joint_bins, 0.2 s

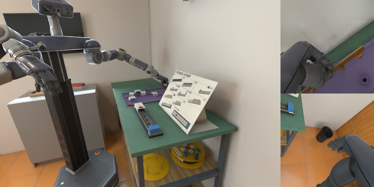R joints 85 81 -43 134 94 -100 35, 322 -259 313, 0 0 -100, 98 17 0, 96, tips 15 -12 123, 21 106 124, 4 106 125, -13 107 122, -28 104 102. L joints 85 87 -121 62 63 -22 52, 450 695 59, 11 11 -99, -70 -70 -16, 0, tips 14 -42 124, 21 -53 125, 6 -52 125, -10 -41 60, -21 -40 54. Torso joints 559. Base. Camera 911 -516 454, -50 80 -33, 86 51 -6

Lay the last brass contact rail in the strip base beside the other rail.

128 128 128 128 128 128 128 255 128 128 128 128 128 128 128 128 128 128 128 128 128 128 128 128 128 128 128 127 128 128 0 128 128 128 127 129 128 128 128 128 128 128 127 128 127 126 128 128 128 128
